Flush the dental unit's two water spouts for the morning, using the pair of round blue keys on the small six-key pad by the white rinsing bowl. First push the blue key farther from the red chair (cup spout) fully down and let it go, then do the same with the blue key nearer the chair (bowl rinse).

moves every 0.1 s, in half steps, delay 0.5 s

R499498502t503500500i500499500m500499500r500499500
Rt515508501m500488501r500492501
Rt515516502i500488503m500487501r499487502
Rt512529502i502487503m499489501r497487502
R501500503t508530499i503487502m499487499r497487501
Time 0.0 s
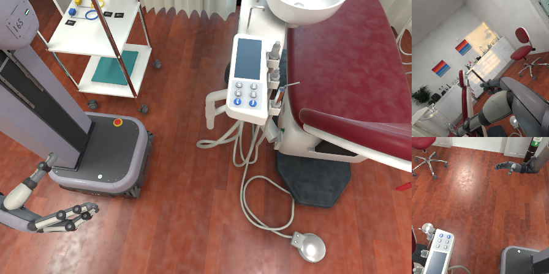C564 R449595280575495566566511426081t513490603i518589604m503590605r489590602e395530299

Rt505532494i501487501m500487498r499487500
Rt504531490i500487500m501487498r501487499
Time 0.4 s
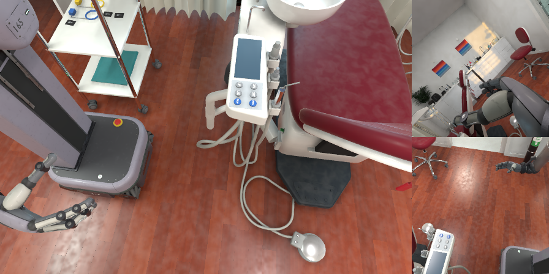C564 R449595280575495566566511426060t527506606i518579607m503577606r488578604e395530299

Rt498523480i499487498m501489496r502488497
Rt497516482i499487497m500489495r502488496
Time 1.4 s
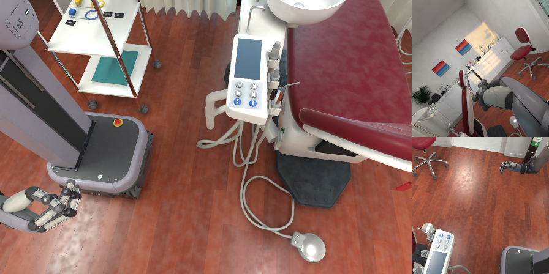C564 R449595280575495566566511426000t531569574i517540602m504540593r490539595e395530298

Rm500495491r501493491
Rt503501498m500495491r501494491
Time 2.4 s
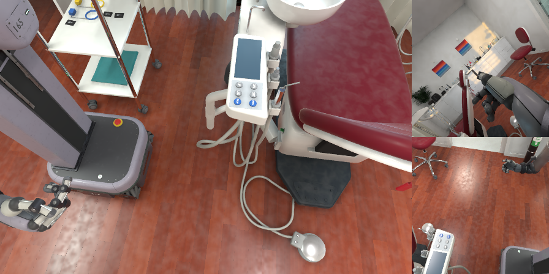C564 R449595281575495566566511426000t542573566i517538601m505524567r493519570e395529299

R584534593457504508500r500501497
R587536596455504509500m500502497r500502497
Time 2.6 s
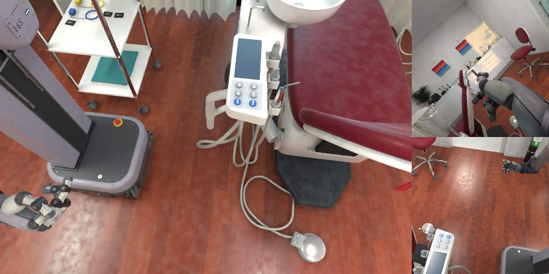C564 R449595281575496566566511426000t542573565i517538601m505525565r493520567e396529299

R587538596455502509500m500502497r500502497
R587542598455502509500m500502497r500502497
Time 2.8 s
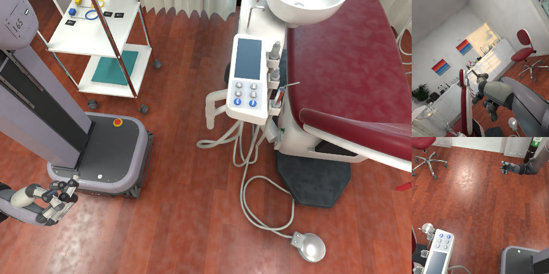C564 R454597285575502566566506425000t539571568i517538601m505526563r493521565e401529302

R587542598453504508500m500502497r499502497e562512559
R587544598453504508500t500500501m500502498r499502497e564516569
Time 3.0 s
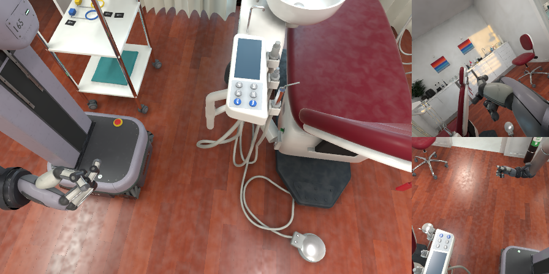C564 R461600293576511564565498424000t538571569i517538601m505528561r493521562e405529306

R587544598453504508500t499500501m500503498r500502497e566522580
R587546598455504509500m500503498r500502497e567528594
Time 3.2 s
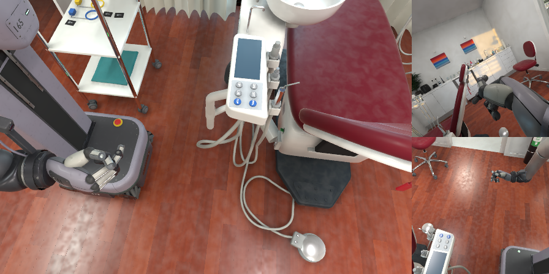C564 R468603300576521561564490424000t538571569i517538601m505529559r493523560e410529311

R585548597455504509500m500502498r500502497e563534603
R585550597455504509500r500502497e556540609
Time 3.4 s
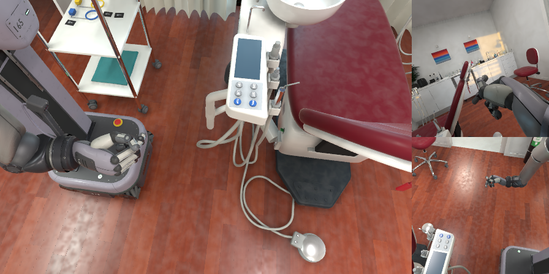C564 R475607308576531557564481425000t538571569i517538601m505530557r493524558e416530315

R583552596453504508500t499499501r500502497
R583556596453504508500r499502498e541552592
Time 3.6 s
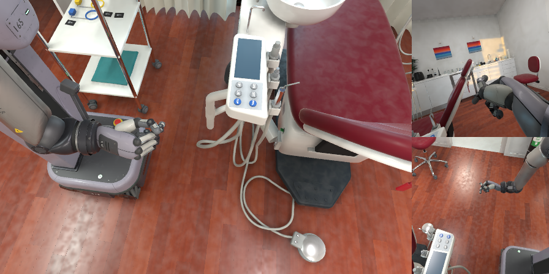C564 R483612316576540552564473428000t538571570i517538601m505532555r492525556e421532322

R581560595455504509500r499503498e538556560
R580564593456504507500t499500500r499503498e537562531
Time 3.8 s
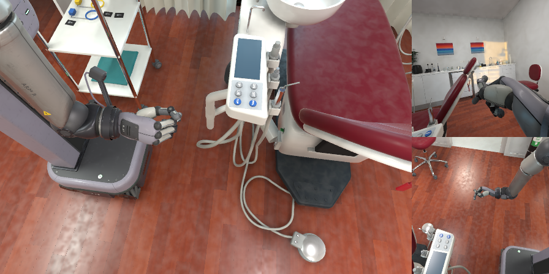C564 R490616324575549545564465431000t537571570i517538601m505534554r492527554e427534330

R579566590455504509500e539572515
R574568586455504509500t499500500r500501499e538580508
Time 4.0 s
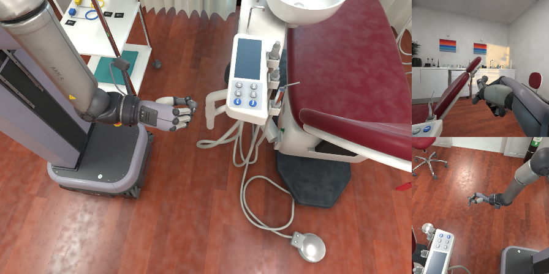C564 R497621331574556537564458436000t537571570i517538601m505534554r492528552e431538339

R566566576460504507500e535584504
R554560562465502507500t499500500e530584500
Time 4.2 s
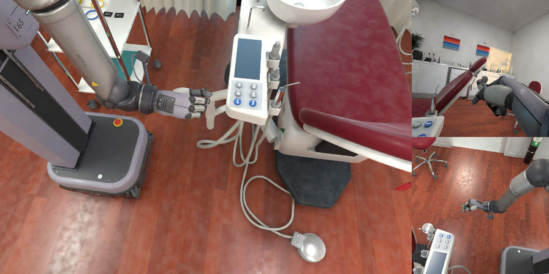C564 R504626339573562528565451442000t536570571i517538601m505534554r492530551e434542345

R539548545472502503500e521568496
R528536531480502502500
